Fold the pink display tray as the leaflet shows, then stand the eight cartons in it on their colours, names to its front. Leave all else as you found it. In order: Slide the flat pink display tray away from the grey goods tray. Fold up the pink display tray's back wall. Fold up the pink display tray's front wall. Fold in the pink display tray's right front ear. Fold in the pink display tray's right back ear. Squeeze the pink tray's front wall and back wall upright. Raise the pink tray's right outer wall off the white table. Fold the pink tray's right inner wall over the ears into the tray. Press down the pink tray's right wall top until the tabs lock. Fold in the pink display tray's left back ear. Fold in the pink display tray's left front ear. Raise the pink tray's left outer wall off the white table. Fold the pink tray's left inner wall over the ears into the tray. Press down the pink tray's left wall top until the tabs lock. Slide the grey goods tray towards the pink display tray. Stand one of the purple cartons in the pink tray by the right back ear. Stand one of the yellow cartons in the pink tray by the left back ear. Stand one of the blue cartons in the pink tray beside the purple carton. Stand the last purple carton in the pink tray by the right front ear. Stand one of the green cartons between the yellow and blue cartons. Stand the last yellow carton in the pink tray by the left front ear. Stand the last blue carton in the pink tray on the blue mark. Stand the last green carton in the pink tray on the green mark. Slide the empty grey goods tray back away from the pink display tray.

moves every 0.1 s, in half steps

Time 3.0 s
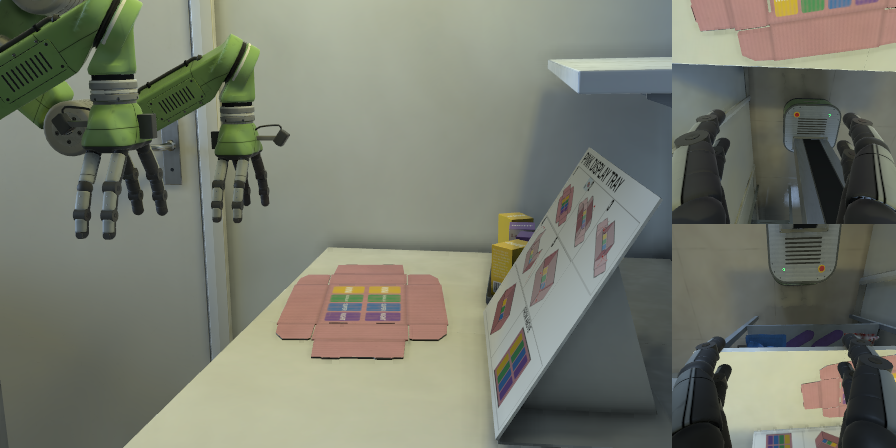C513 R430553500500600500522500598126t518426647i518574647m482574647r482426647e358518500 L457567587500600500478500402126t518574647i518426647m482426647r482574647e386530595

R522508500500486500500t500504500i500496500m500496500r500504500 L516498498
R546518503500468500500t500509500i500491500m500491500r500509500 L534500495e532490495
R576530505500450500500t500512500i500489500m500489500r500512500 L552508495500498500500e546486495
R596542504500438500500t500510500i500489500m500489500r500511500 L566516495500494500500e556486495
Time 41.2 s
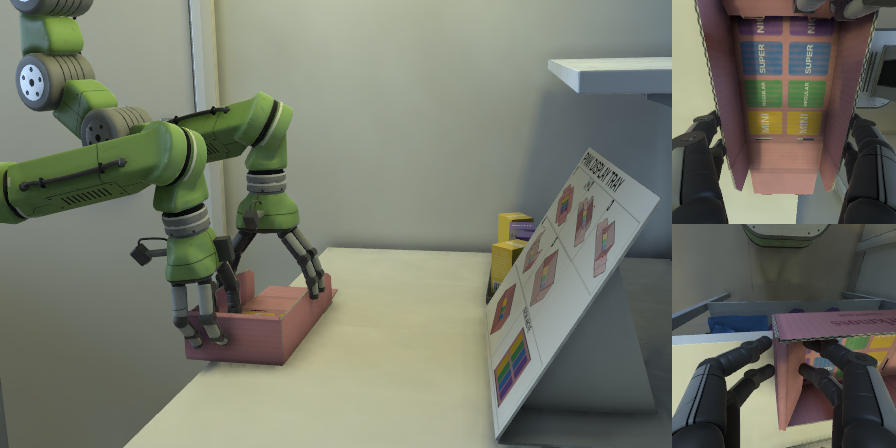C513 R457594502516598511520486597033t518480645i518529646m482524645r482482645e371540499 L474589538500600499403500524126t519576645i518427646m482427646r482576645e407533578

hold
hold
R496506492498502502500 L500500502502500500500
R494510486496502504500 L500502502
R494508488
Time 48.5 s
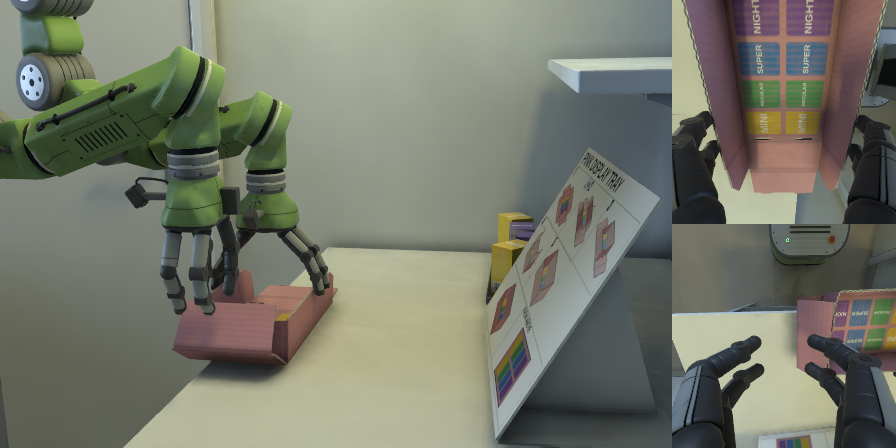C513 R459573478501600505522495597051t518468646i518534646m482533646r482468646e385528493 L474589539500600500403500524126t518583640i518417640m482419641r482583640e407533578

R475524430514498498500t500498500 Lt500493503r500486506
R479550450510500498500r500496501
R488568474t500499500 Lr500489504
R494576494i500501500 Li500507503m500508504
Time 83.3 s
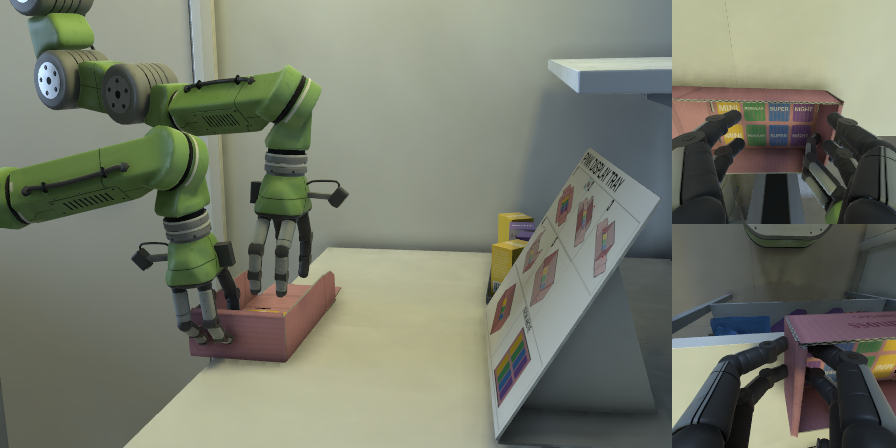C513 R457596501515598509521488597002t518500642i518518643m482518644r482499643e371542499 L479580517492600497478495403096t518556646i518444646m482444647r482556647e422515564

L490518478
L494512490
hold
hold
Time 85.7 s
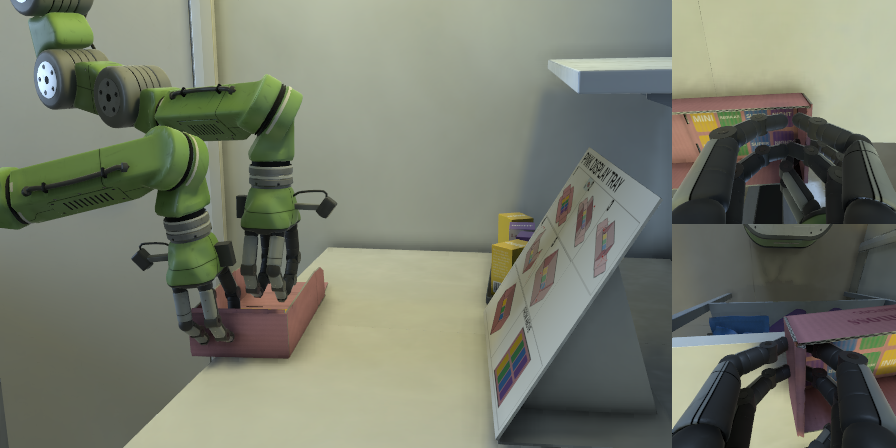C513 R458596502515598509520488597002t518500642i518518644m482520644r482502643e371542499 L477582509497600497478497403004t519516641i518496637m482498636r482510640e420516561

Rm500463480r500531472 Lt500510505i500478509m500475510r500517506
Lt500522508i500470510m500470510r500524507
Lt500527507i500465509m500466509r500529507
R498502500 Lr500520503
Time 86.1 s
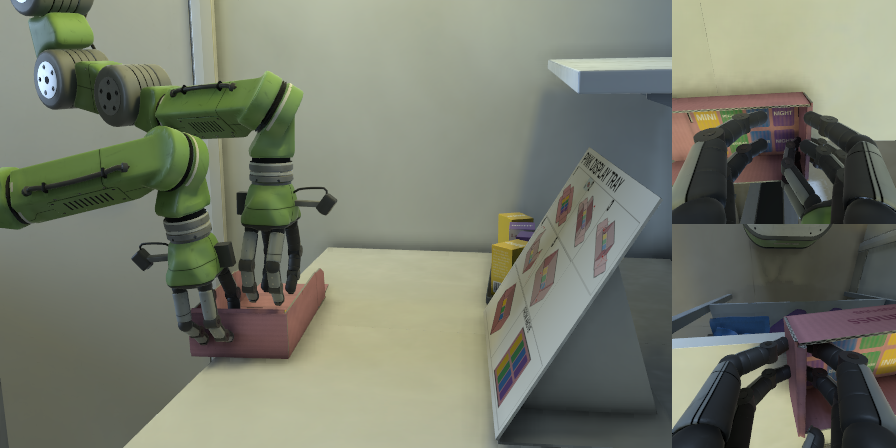C513 R457596502515598509521488597002t518500642i518518644m482521644r482503642e371542499 L477581509497600497477496403047t519533647i518469646m482469647r482531646e420515561

Lr500511501
R498498502 Li500495500m500496500
Lr500502500
hold
hold
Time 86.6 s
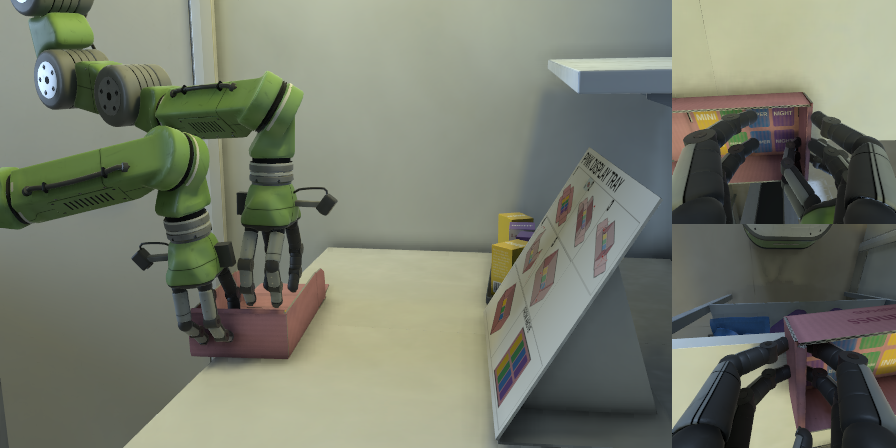C513 R457596502515598509521488597002t518500642i518518644m482521644r482502642e371542499 L477581509497600497477497403059t519537647i518462647m482462647r482538647e420515561

hold
R498502502 L498500502
R500504502 L498502504
hold
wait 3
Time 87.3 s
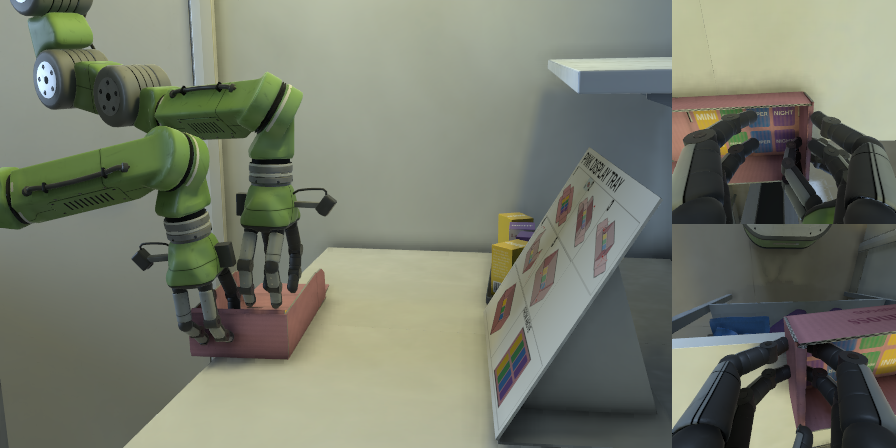C513 R457596502515598510521488597002t518500642i518518644m482521644r482502642e371542499 L477582510497600497477496403059t519537647i518462647m482462647r482538647e420516561

L498498508504492498500
Rt501520486 L496500514506486496500
L496504512504490496500
L496506506
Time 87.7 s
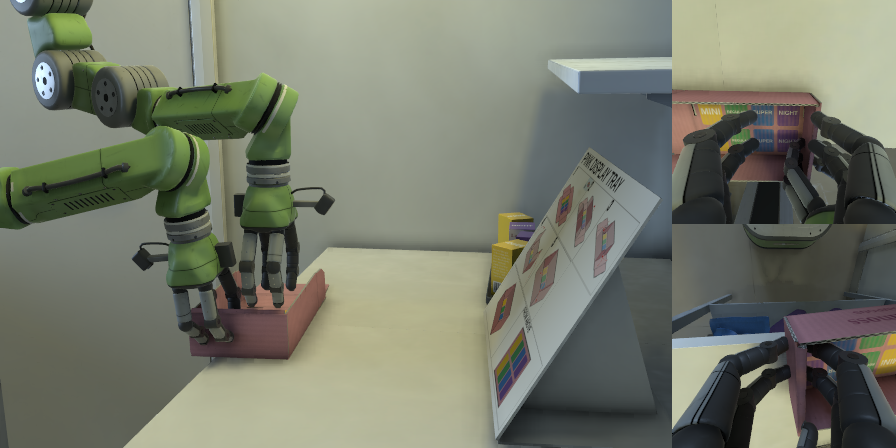C513 R457596502515598510521487597002t518500642i518518644m482521644r482502642e371542499 L477582511499600500483499401059t519537647i518462647m482462647r482538647e418516562

L498510502
L500514500
L500516500
L498520502t500501500
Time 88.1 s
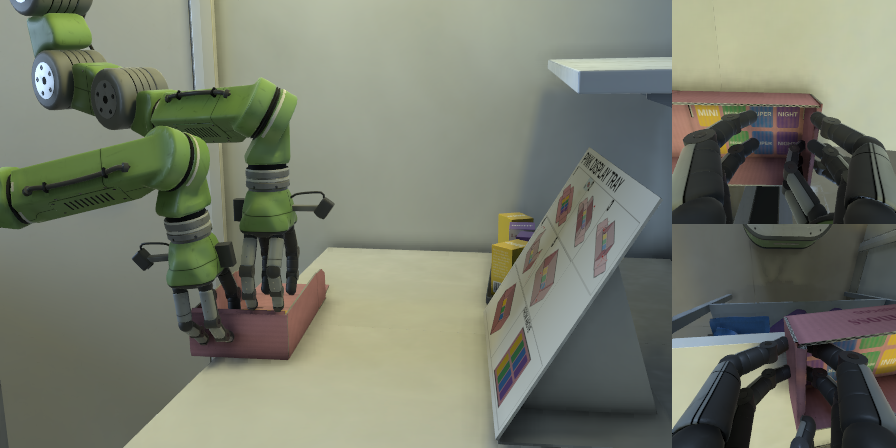C513 R457596502515598509521488597002t518500642i518518644m482521644r482502642e372542499 L477583511500600499483499401059t518537647i518462647m482462647r482536646e418517562

L498524504t500502500
L498528506
Lr500504501
Lt501503501
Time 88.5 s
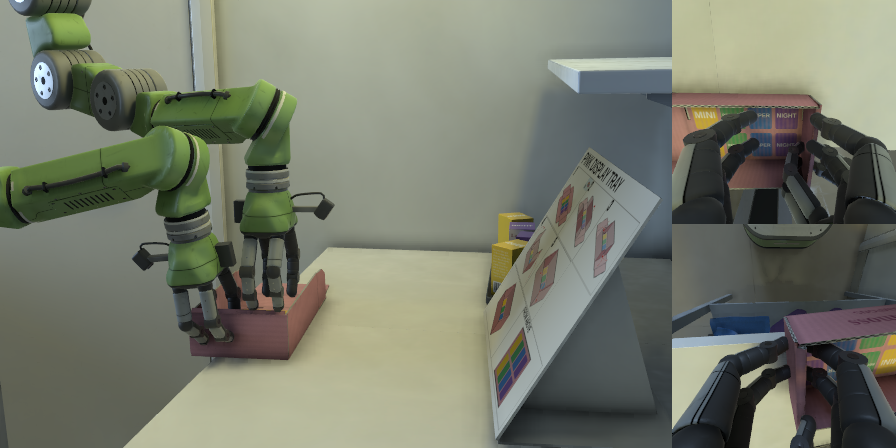C513 R457596502515598509521488597002t518500642i518518644m482521644r482502642e372542499 L477584511500600497483497402058t518536646i518462647m482462647r482535646e418517562

Lr500505501
Lt501504502
R502500500 Lr500506502
hold
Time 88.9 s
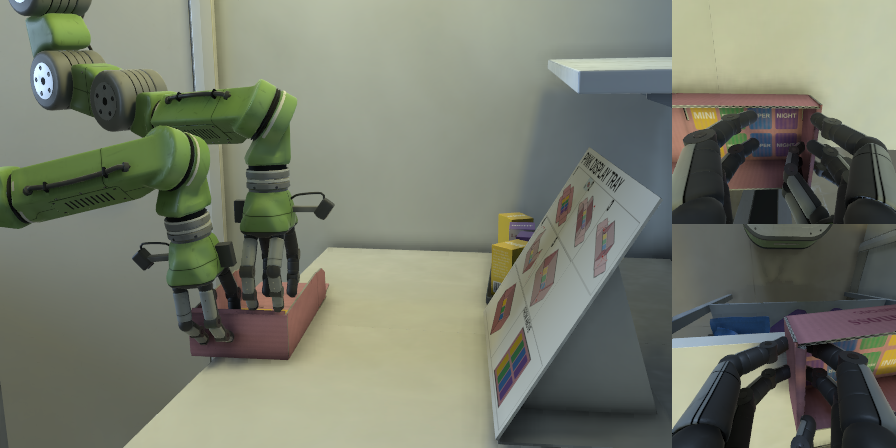C513 R458596502514599509521488597002t518500642i518518644m482520644r482502642e372542499 L477584511500600496483496402059t518537646i518462647m482462647r482536646e418518563

Lt501504502r500506502
Lr500507501
R502502500500500500500t500520487i500466481r500532472 Lt502504501
hold
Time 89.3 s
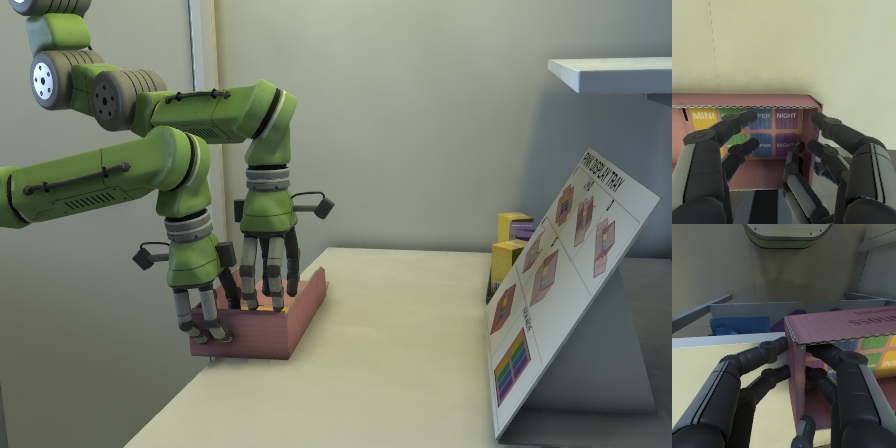C513 R458596502514599509521488597002t518500642i518518644m482520644r482502642e372542499 L477584511500600496483496402060t518538647i518462647m482462647r482537647e418518563

Lr500507501
hold
Rt500519487i501467482m501465482r500531473 Lr500507501
Rt500510495i500483494m500482494r500517489 L496528504
Rt500499500i500499500m500499500r500501500 L496532502
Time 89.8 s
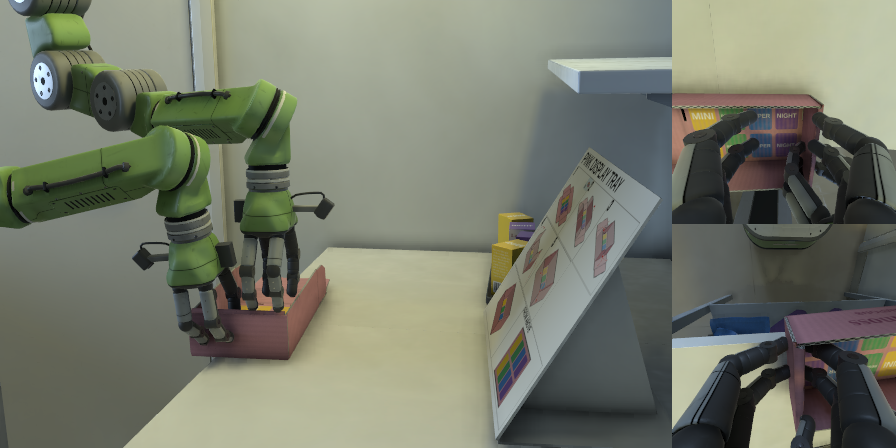C513 R457596502514599510521488597003t518500642i518518644m482520644r482502642e372542499 L477584511500600496483496402061t518539646i518462647m482462647r482538646e418518563

R502502500i500501500m500501500r500499500
Rt500499500i500501500m500502500 L498532506t502501501
R502502502t500499500i500501500m500502500r500500499 L498530508
R500502506t500497500i500502500m500503500r500499499 Lt502495502
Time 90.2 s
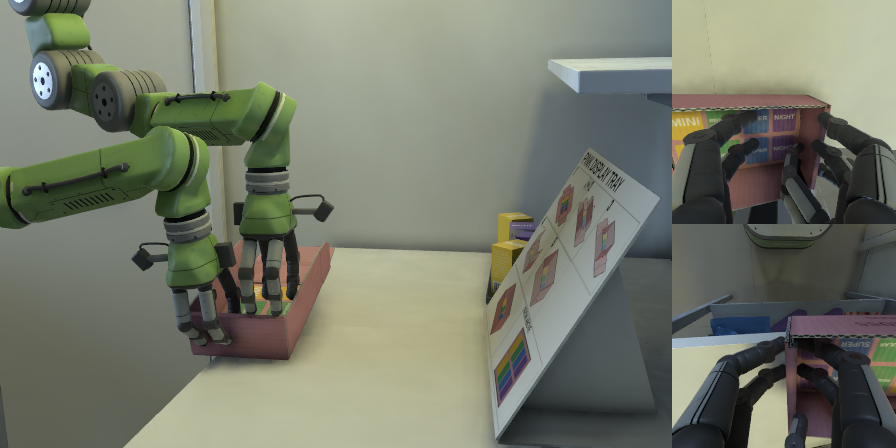C513 R457596501515598509521488597008t518497643i518521645m482522644r482498643e372542499 L477585510500600495482496402067t518545647i518462647m482462647r482542647e418518563

R498502506t500482502i500511501m500510501r500484501 L498528510t502493501r500501500
R500500504t501478503i500514502m500512502r500475502 Lt502490501
Ri500511501m500509501r500474502 Lt501487501r500499500
Ri500504501m500504501r500487502 Lt501486501r500498500
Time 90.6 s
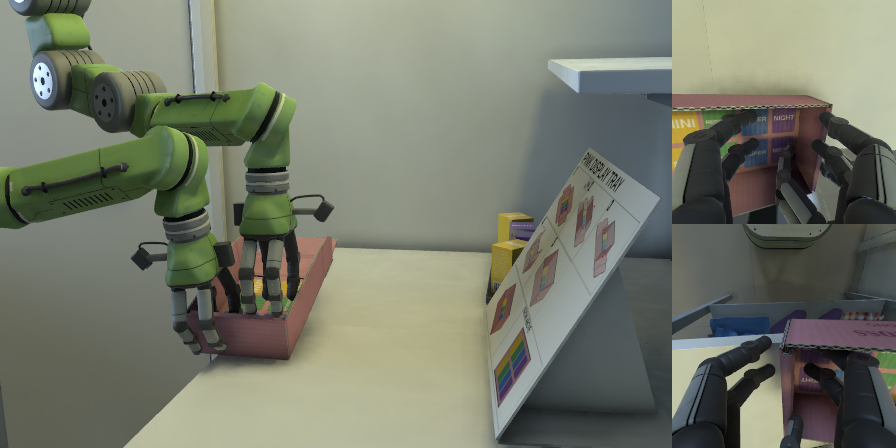C513 R457596502515598509521488597040t519477646i518533646m482533646r482477645e372542499 L477585510501600495482495402069t519547647i518462647m482462647r482542647e418518563

R502500500i500499500m500499500r500497501 Lt501484500r500498500
Ri500497501m500497501 Lt501484500r500498500
Ri500496500m500496500 Lt501485499
Ri500495500m500496500 Lr500501500
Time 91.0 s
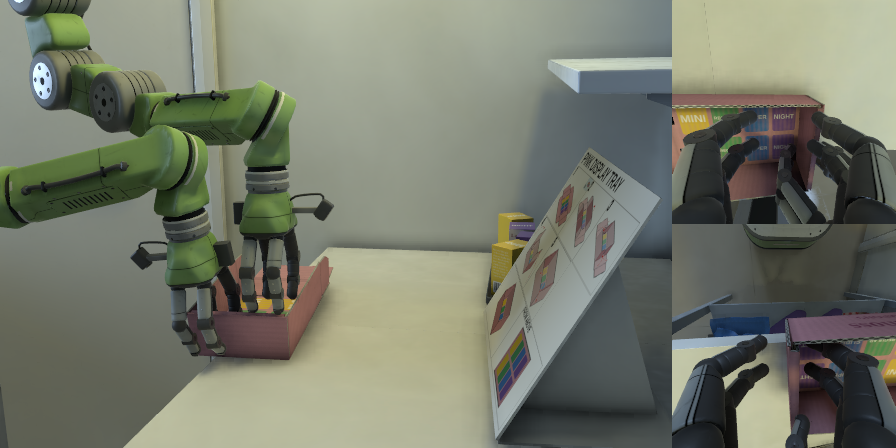C513 R457596502515598509521488597041t519474646i518531647m482531646r482474646e372542499 L477584510501600495482495402058t519536647i518462647m482462647r482535647e418518563

Ri500495500m500495500 Lr500504500
R506504500 Lr500507500
Lt501496501r500509501
Lt501497501r500510501
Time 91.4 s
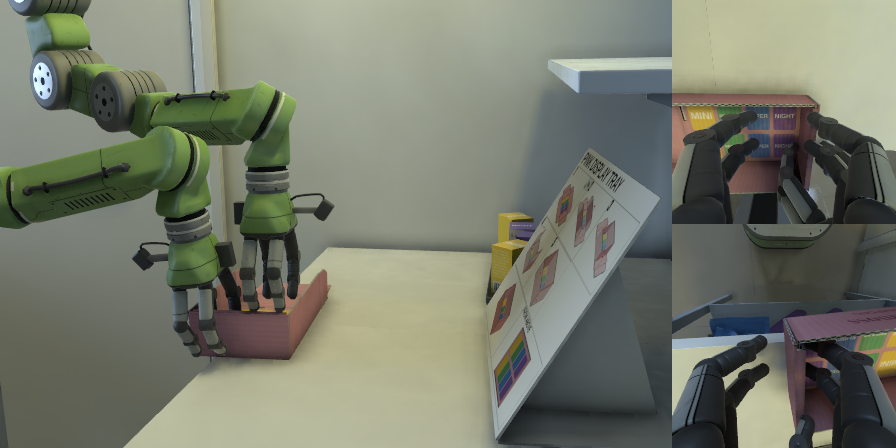C513 R457596502515598509521488597036t519474646i518527647m482527646r482474646e372542499 L477584510501600495482496402055t519533646i518462647m482462647r482532646e418518563

Lt501498501r500511501
R504502500 Lt501499501r500512501
Lt501496501i500501500m500501499r500507501
L496520508t500495501i500505500m500505500r500498501
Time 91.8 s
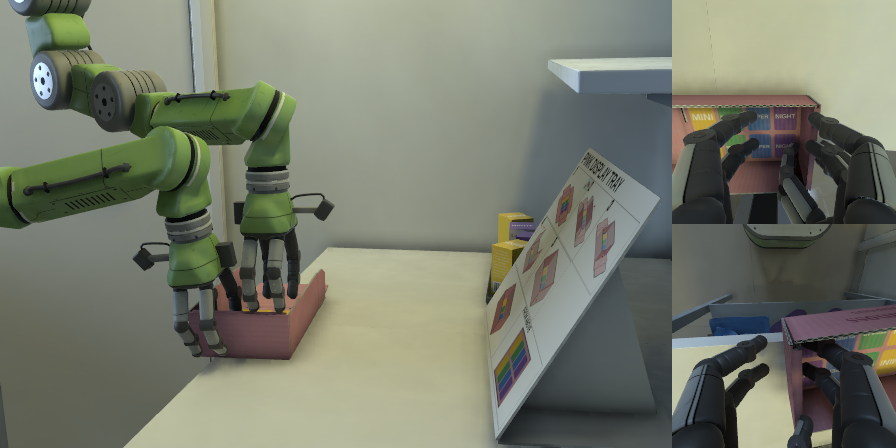C513 R458596502515598509521488597036t519474646i518526647m482526646r482474646e372542499 L477584511501600496482496402056t519534646i518462647m482462647r482534646e418518563

L496504510t500495501r500496501
R502488502500496500500 L500484516t500496500i500505500m500505500
R502468506500492500500 L506462524t500499500i500501500m500501500r500499500
R502448508498492502500 L513456538504500500500t500486496i500520495m500520495r500481495
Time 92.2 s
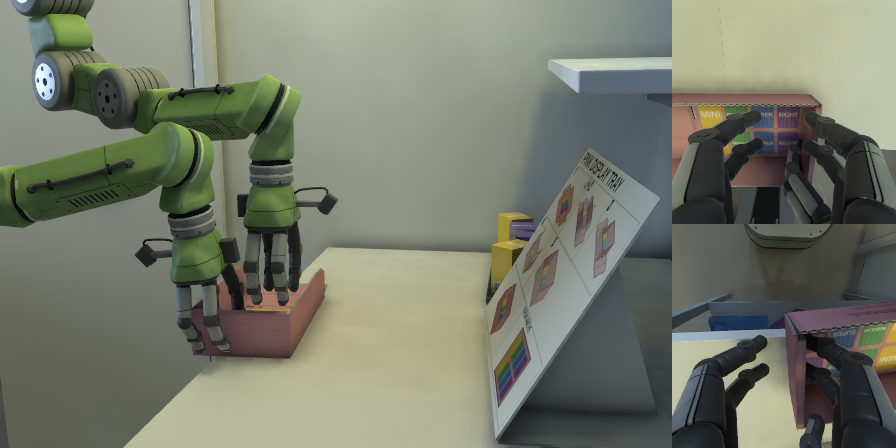C513 R459593502514598510518488598036t519474646i518526647m482526646r482474646e373541499 L478581513499600499483499401048t519530647i518467647m482467647r482531647e418516563

R504438508496494506500 L517472554t500477492i500534488m500534488r500467488
R506440506496498506500 L519488556t500501500i500500501m500500501r500502500
R508452504496500506500 L515494544500500498500i500488504m500488504r500513504
R506470502498500506500 L508496526m500480506r500521506
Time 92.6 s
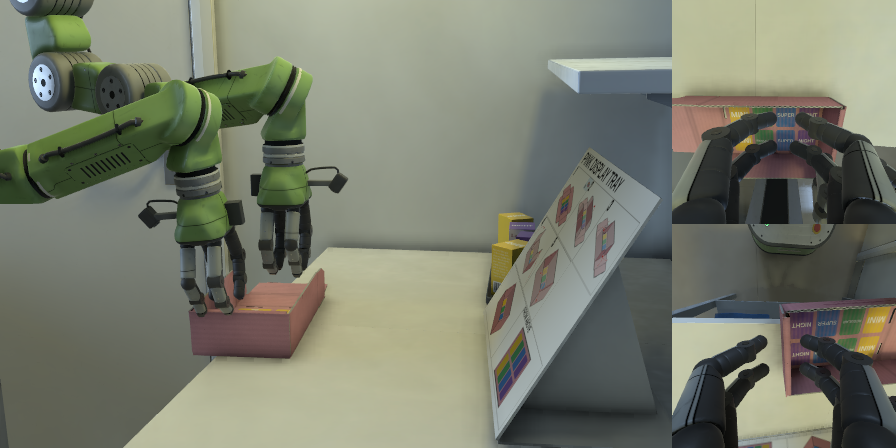C513 R460581503510599508516491598036t519474646i518526647m482526646r482474646e378536499 L482577524500600499483499401029t519524645i518479645m482479645r482521645e418515568

hold
R500498500 Li500497500
L498500500r500501500
hold
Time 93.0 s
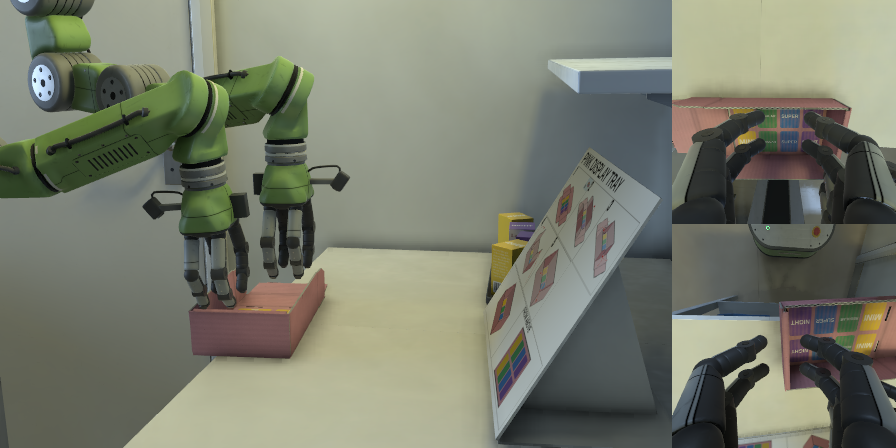C513 R461580503509599508516491598036t519474646i518526647m482526646r482474646e380535499 L482576525500600500483500401043t519529646i518470647m482470647r482530646e418515569

hold
R496498502
R494498502
hold
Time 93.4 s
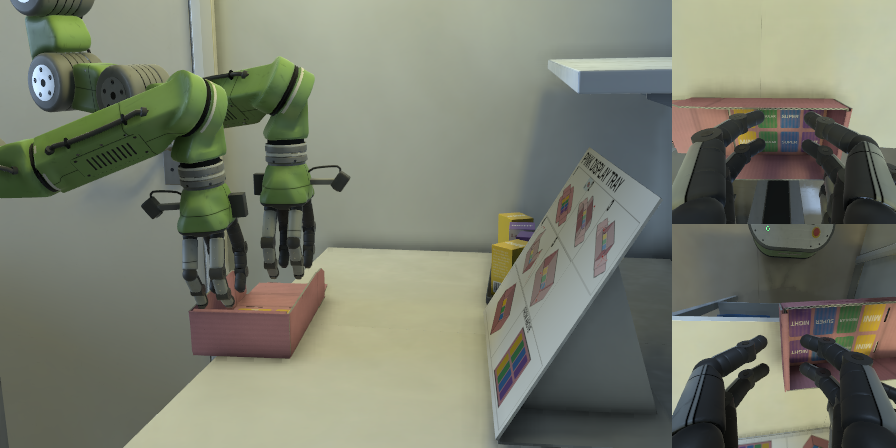C513 R460580503509599508516491598036t519474646i518526647m482526646r482474646e379535499 L483577525500600500483500401043t519529646i518470647m482470647r482530646e418515569

hold
hold
R504498512498500502500t500504500i500495500m500495500r500504500 L506500518498500500500
R512498526496498504500 L517500536496500502500
R521500540494498504500t500504500i500495500m500495500r500504500 L527502558492500502500
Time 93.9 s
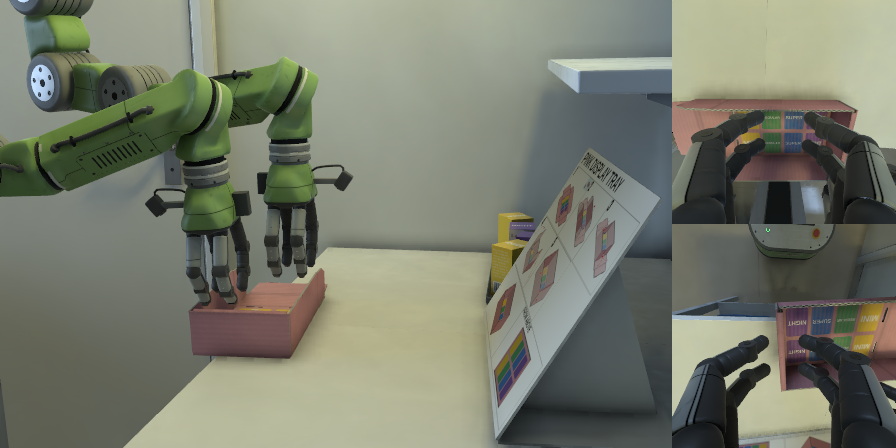C513 R461579506507600506516493598030t519477646i518523647m482523646r482476646e382535500 L484577528500600498483498401043t519530646i518470647m482470647r482530646e419516571

R527500550494498506500t500504500i500495500m500495500r500504500 L535504575490498500500
R533500559494498508500t500504500i500495500m500495500r500504500e528490512 L542504589488498502500e515516544
R533504559492498508500t500504500i500495500m500495500r500504500e552478527 L546504599486498502500
R525524546t500504500i500495500m500495500r500504500 L548504601486498502500
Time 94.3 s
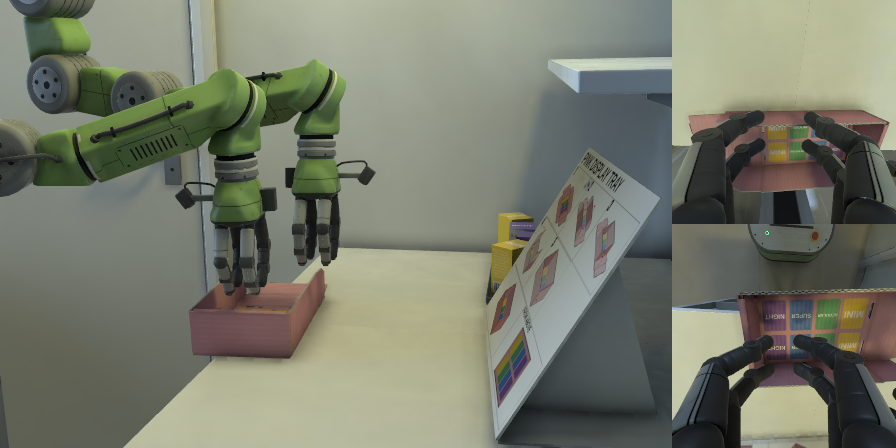C513 R468580517502600501514499599020t519482646i518518647m482518646r482481646e392531505 L493578546498599489485489402043t519530646i518470647m482470647r482530646e422518580

R514542528498500502500t500504500i500495500m500495500r500504500 L548508599486498502500
R504558510t500504500i500495500m500495500r500504500 L542524591488498500500
R500558502t500504500i500495500m500495500r500504500 L533540577492500500500
R496554500t500504500i500495500m500495500r500504500 L521556554496500500500
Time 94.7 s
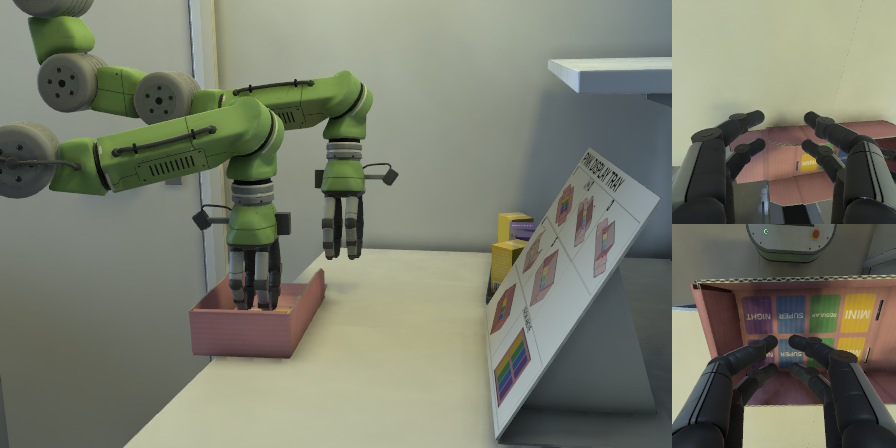C513 R470591521500600500515500599010t519487646i518512647m482512647r482485646e394534507 L503583566497598480486480403043t519530646i518470647m482470647r482530646e428519589

R496546500t500504500i500495500m500495500r500504500 L511564532
R498534500t500504500i500495500m500495500r500504500 L502556516
R498526500t500504500i500495500m500495500r500504500 L496538510
R498520500t500504501i500496500m500496500r500504501 L476520506
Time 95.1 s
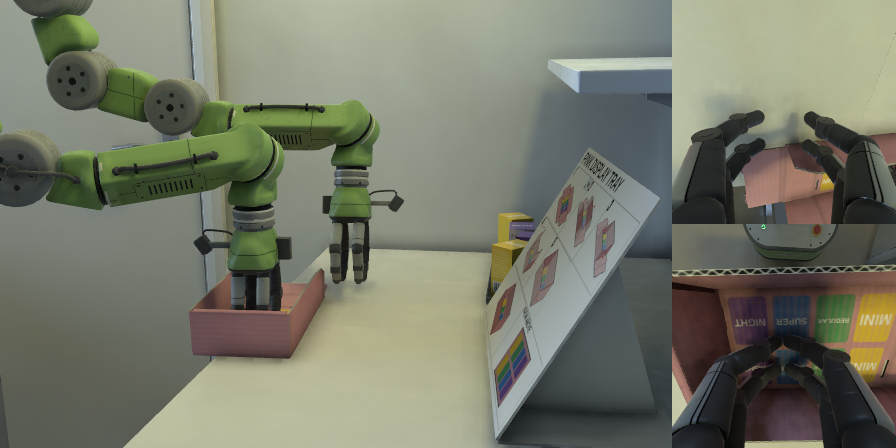C513 R470600522500600500514500599000t519491646i518506646m482507646r482490646e394536507 L505595571497598479486479403043t519530646i518470647m482470647r482530646e430522591

R496518498t500504500r500504500 L450506505
R494520496r500505500 L426500499
Rt499506497i500491496m500491496r500509496 L414502491e414532503
Rt499518490i500473484m500473484r500526485 L421504467e426526495
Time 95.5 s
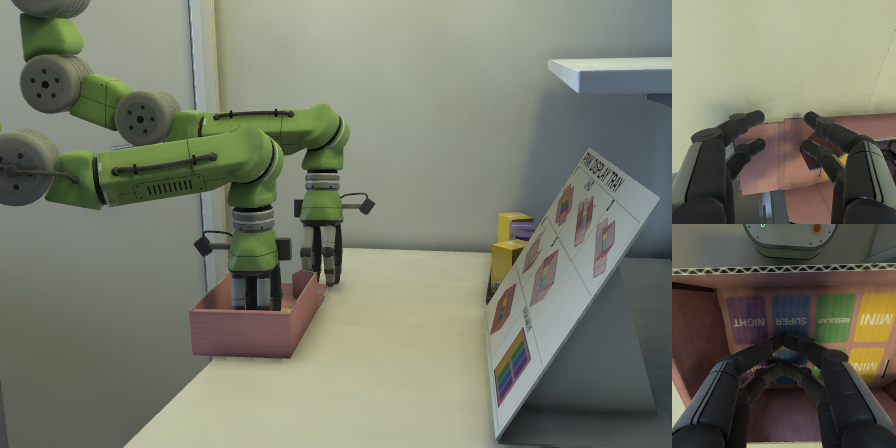C513 R471599522501600500515500599000t519493647i518506647m482505647r482492647e394536507 L490595571498598480486480403043t519530646i518470647m482470647r482529646e415528592

Rt499528481i500460470m500460469r500539471 L441502441e448516487
Rt500530479i500458466m500458465r500541467 L465500427
Rm500459467r500541468 L481500424r500501500
Ri500459467 L491500434t500502501
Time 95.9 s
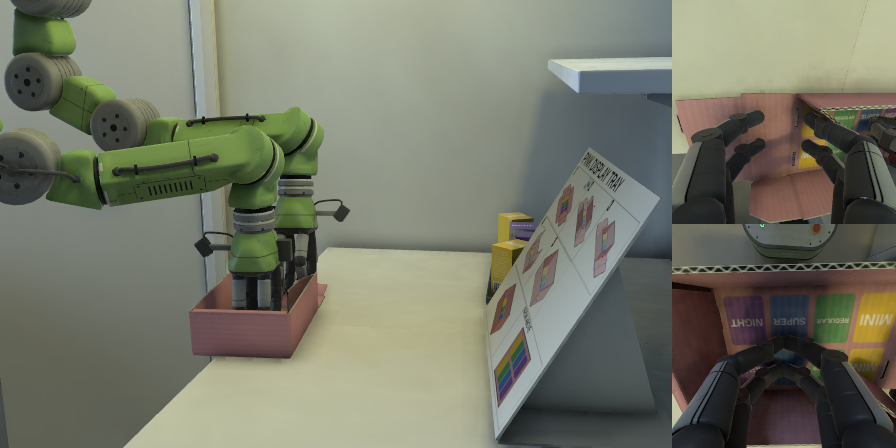C513 R471600522501600500515499599000t518495645i518504645m482503645r482494645e395536507 L481596558498598480486480403042t519528646i518470647m482470647r482530646e408530589

Rt500529481 L497500454t500502501
Rr500540469 L500498494t500502501
L501498534
L503500566
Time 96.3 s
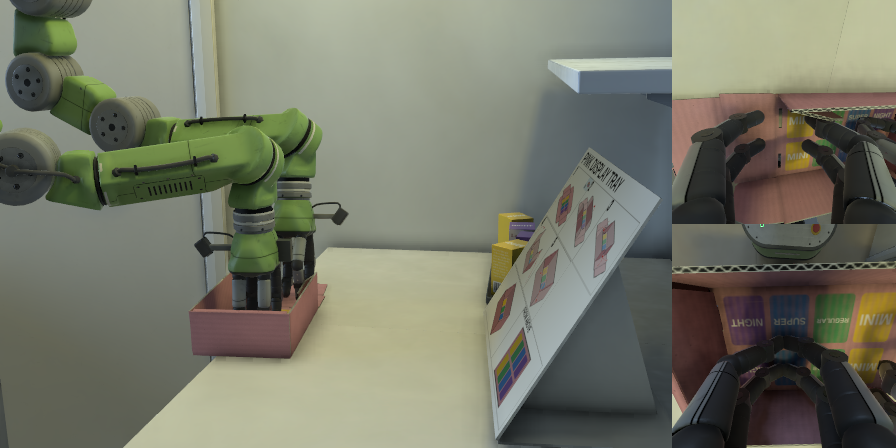C513 R471600522501600501515499599000t518495645i518504645m482503645r482494645e394536507 L481596554497598480486480403044t519530647i518470647m482470647r482530646e408529588

L503500580
L488500590504500504500
L470500595510500510500t500500499
L450500593516502514500
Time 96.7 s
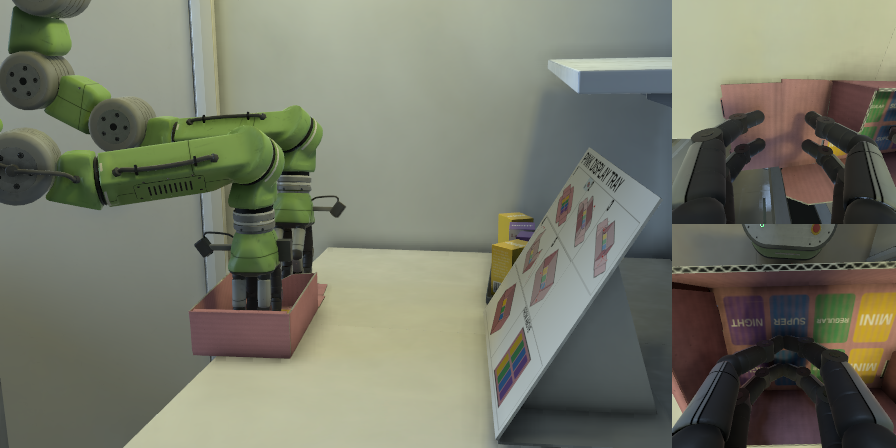C513 R471600522501600501515499599000t518495645i518504645m482503645r482494645e394536507 L478596575494598482487481403045t519531647i518470647m482470647r482530646e405529593

L433500587522502518500
L415500563524502520500
L403498536524504522500e448500499
R494518494 L402498502520504520500
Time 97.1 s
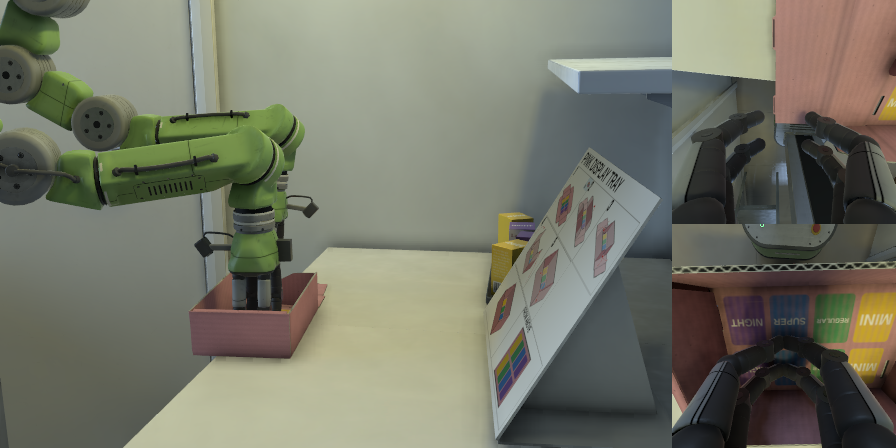C513 R471600522501600501515499599000t518495645i518504645m482503645r482494645e394536507 L461596589481598497486495401045t519531646i518470647m482470647r482530646e396529595

L418500473514502516500
L467502451500500504500
L521502440484498490500
L561500445474496480500
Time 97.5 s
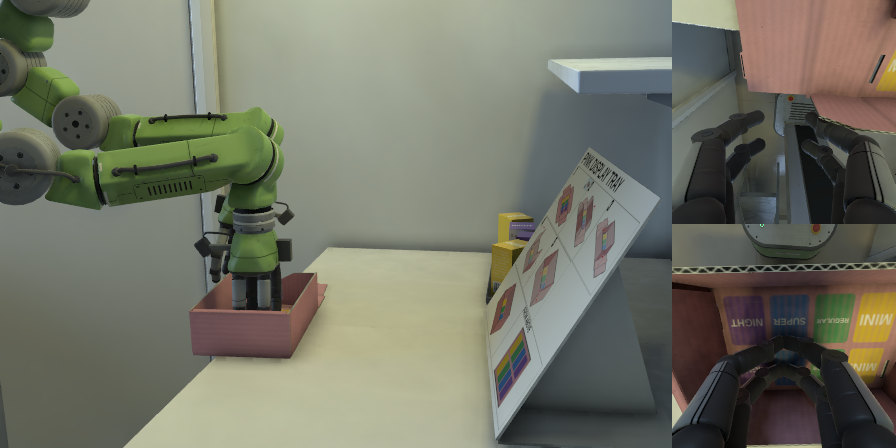C513 R471600522501600501515499599000t518495645i518504645m482503645r482494645e395536507 L453596581479598498486495401044t519530646i518470647m482470647r482530646e391528594

L577500453472496476500
L565498443476496476500t500500501
L537500425484498482500
L511500420492500488500
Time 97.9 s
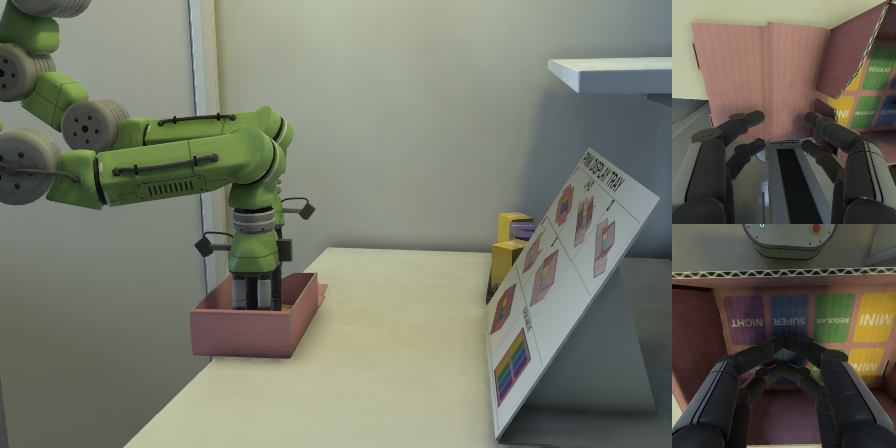C513 R471600522501600501515499599000t518495645i518504645m482503645r482494645e395536507 L466596568494598481486480403044t519530647i518470647m482470647r482527646e394530593

L497498422
L489500434r500504501
L489500454r500504501
L496500496500500502500e500504500
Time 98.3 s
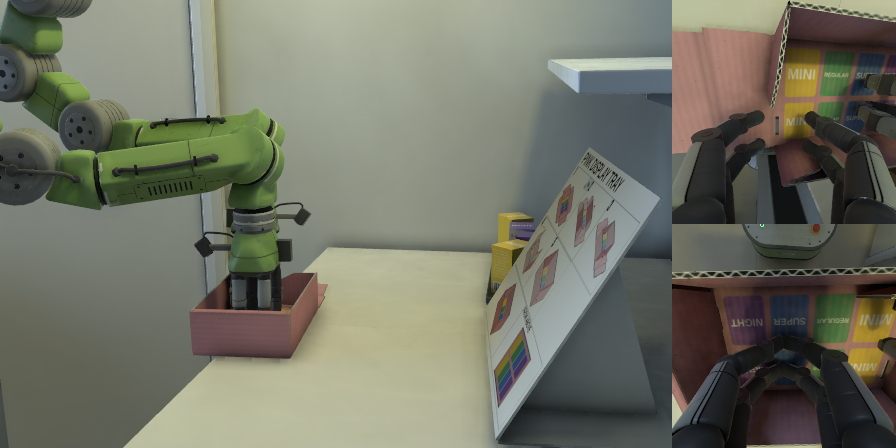C513 R471600522501600501515499599000t518495645i518504645m482503645r482494645e395536507 L465596555497598480486479403044t519530647i518470647m482470647r482529647e394530591

L503500538500500504500e502504506
L509500566500500506500e506500512
L509500578500500508500e512496512
L507500568502500508500e514496510
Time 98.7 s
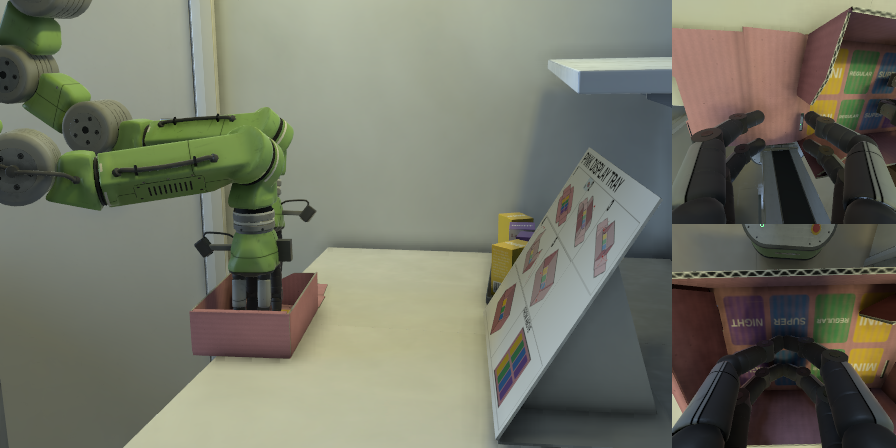C513 R471600522501600501515499599000t518495645i518504645m482503645r482494645e395536507 L466596566493598479487479403044t519530647i518470647m482470647r482532647e395531593

L507500550502500506500r500499500e512498508
L504500526
hold
hold
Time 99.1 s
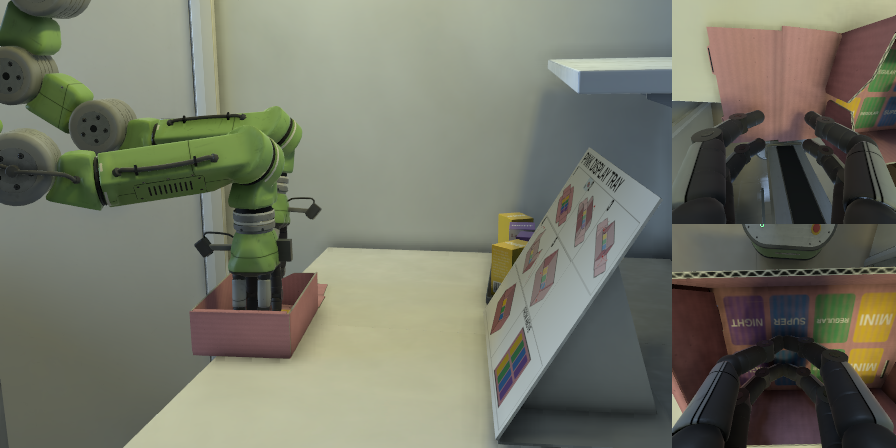C513 R471600522501600501515499599000t518495645i518504645m482503645r482494645e395536507 L467596574490597480487479403044t519530647i518470647m482470647r482531647e397530594

L500500498
hold
hold
L502500498
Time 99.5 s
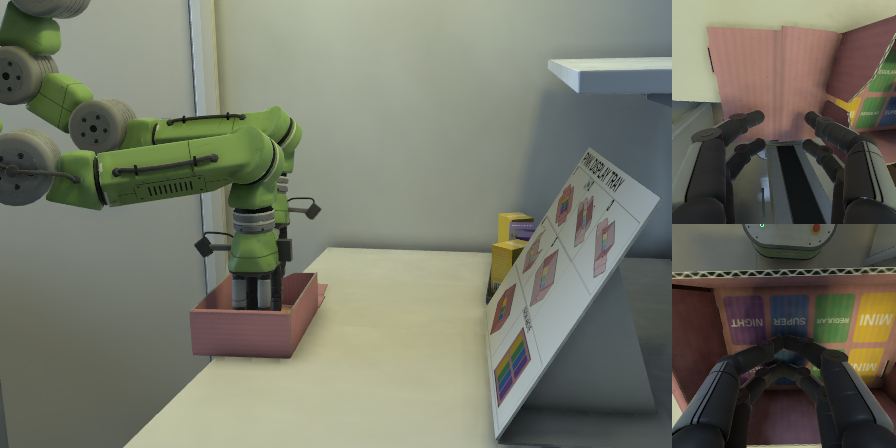C513 R471600522501600501515499599000t518495645i518504645m482503645r482494645e395536507 L467596574490598480487479403044t519530647i518470647m482470647r482531647e397530594

L502500496
hold
hold
hold
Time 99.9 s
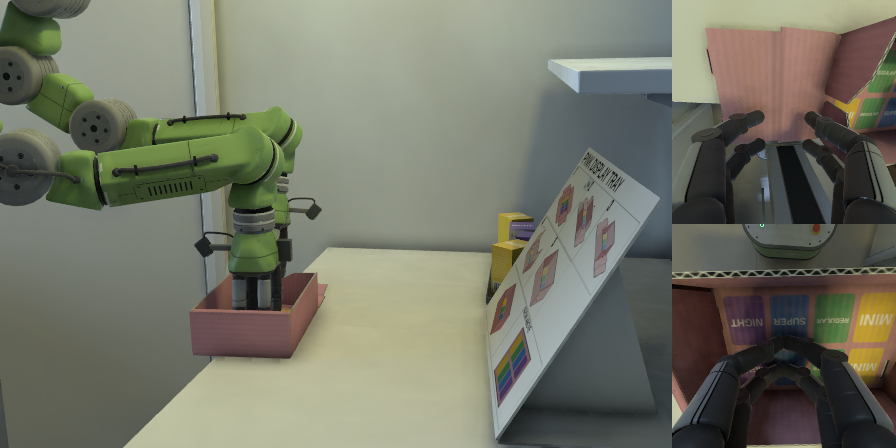C513 R471600522501600501515499599000t518495645i518504645m482503645r482494645e395536507 L467596573490598480487479403044t519530647i518470647m482470647r482531647e397530594

R496518494498504502500 L502496524496502506500
R498518494498508502500 L503492552490504512500
R500518494498510500500 L505490574484508518500
R500518492500510500500 L503498582482508520500
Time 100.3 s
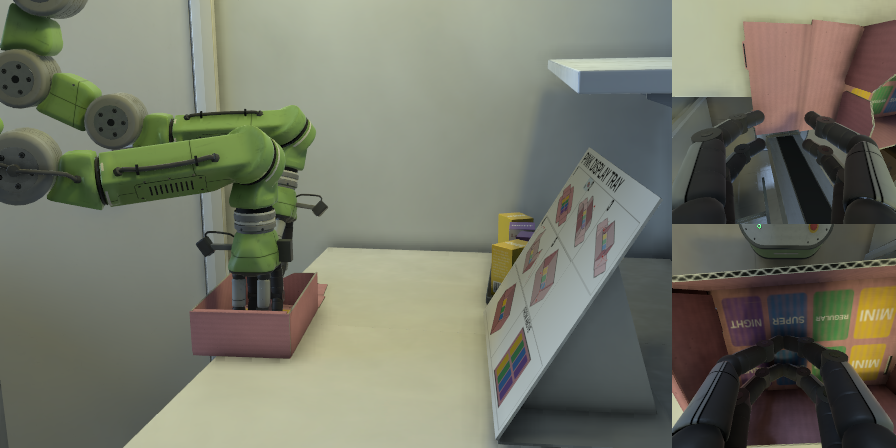C513 R471600522501600500520500598000t519495645i518504645m482503645r482494645e395536507 L468594585480594472486469406044t519530647i518470647m482470647r482531647e403528597

R500518494 L503524554484504514500
R500518494 L500546514490502508500
L496538476494500504500
L491512454500500500500
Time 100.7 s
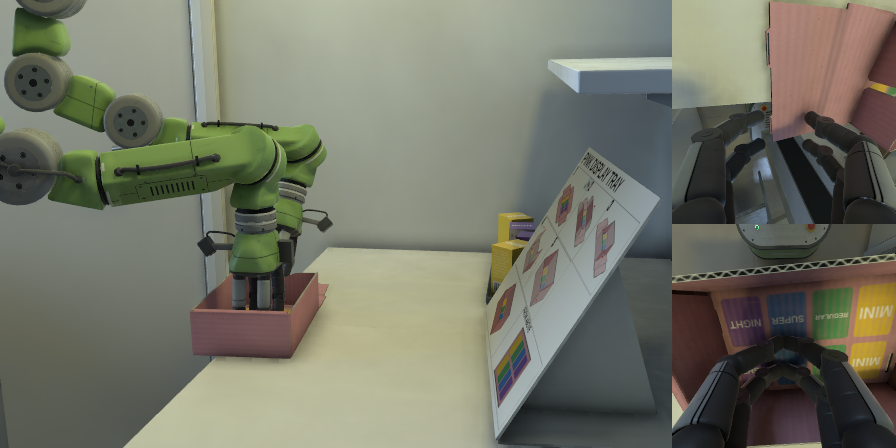C513 R471600522501600501521499598000t519495645i518504645m482503645r482494645e395536507 L467601588474590466487461409044t519530647i518470647m482470647r482531647e409529600

L489474450506500498500
L491442458510502496500e474486482
Re498504500 L493426460512502496500e476478484
L491424458514502496500m500502500
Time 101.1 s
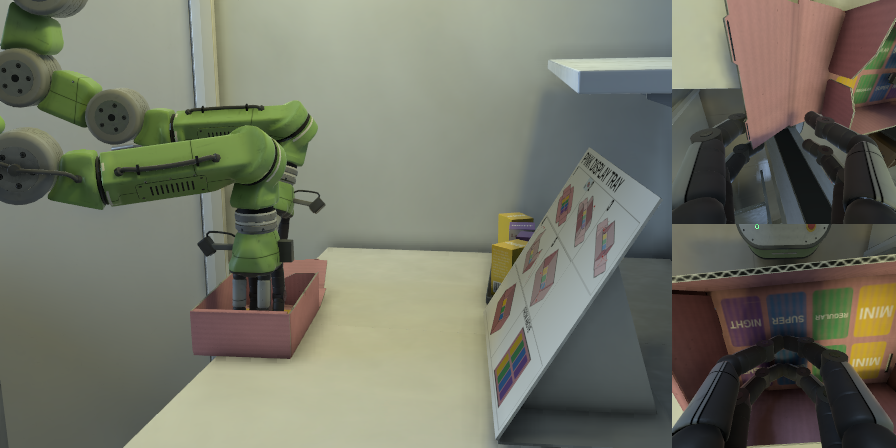C513 R471600522501600501522499598000t519495645i518504645m482503645r482494645e396536507 L465591579476593472485468406045t519530647i518469647m482469647r482531647e403526596

L489428448514502496500
L487436438512504494500
L485452430512504492500
L483466426512502492500i500503500
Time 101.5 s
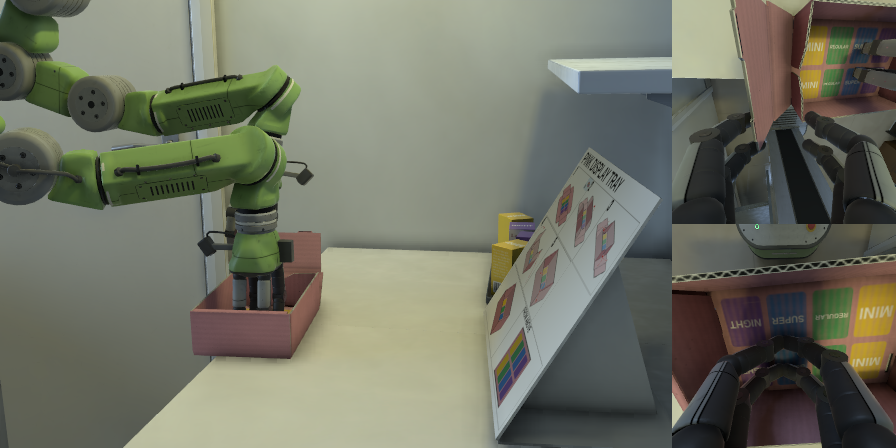C513 R471600522501600501522499598000t519495645i518504645m482503645r482494645e396536507 L462577565482597483481480404047t519530647i518468647m482470647r482531647e399520592

L483480426508502494500
L485492430506502494500i500504500e492502484
L487498438504500496500i500504499e496506486
L491502452504500496500i500504499
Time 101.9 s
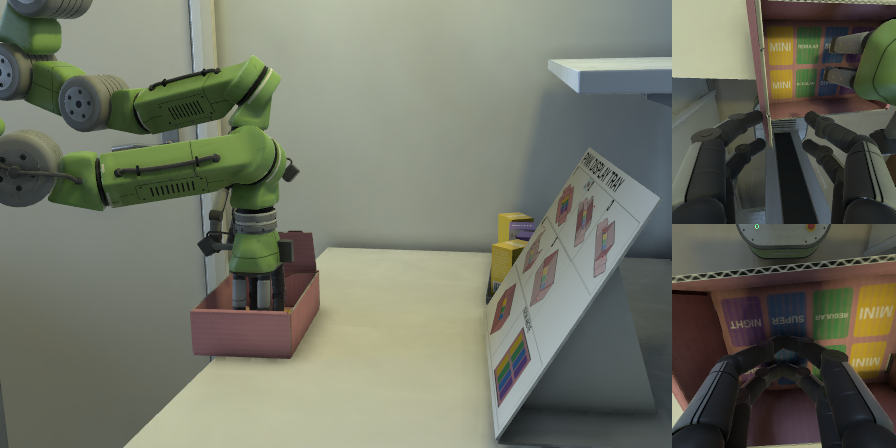C513 R471600522501600501521499598000t519495645i518504645m482503645r482494645e395536507 L459575553486598488480485403045t519530647i518469647m482470647r482531647e396520589

L500504490
L510506530500500502500i500504499
L521510562
L529514576i500503500
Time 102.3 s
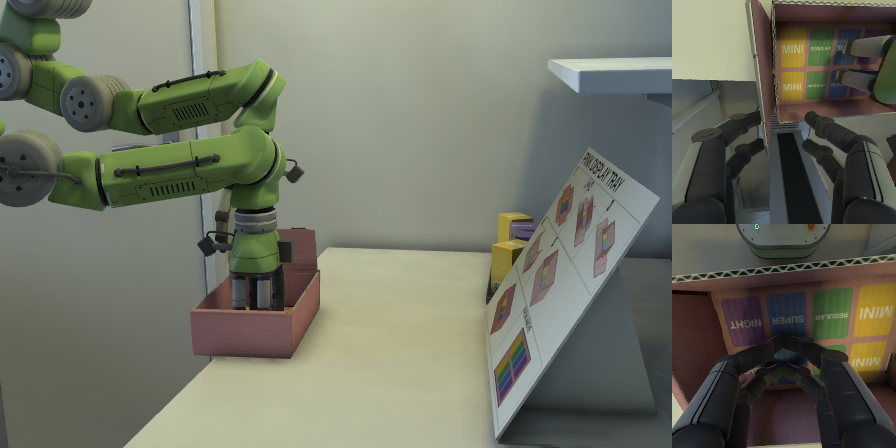C513 R471600522501600501521499598000t519495645i518504645m482503645r482494645e395536507 L461576559486598489480486403043t519530647i518471646m482470647r482531647e397520589

L535516579i500502500
L539516579500500496500i500501500
Re498502500 L545502575500500494500i500499500e518514516
L549486571500500492500i500498501
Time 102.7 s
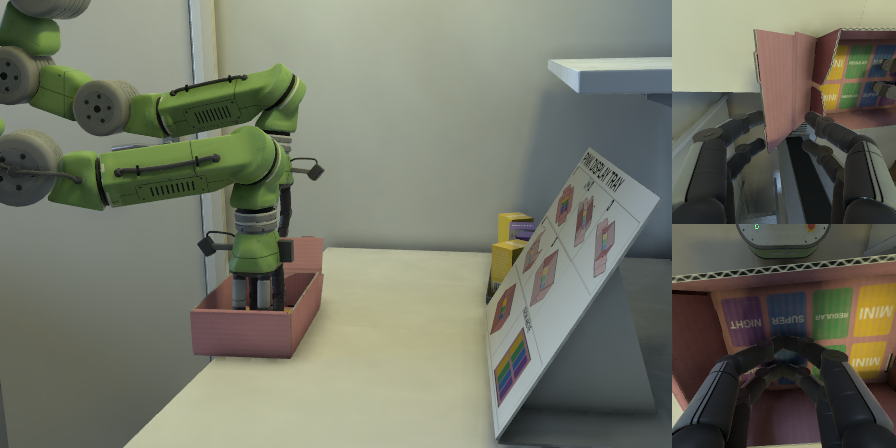C513 R471600522501600501522499598000t519495645i518504645m482503645r482494645e395536507 L470578576489599487480485403042t519530647i518472646m482470647r482531647e400522593

L551472565500500492500
L549468557500500494500i500498500
L541470543500500494500
L529478532
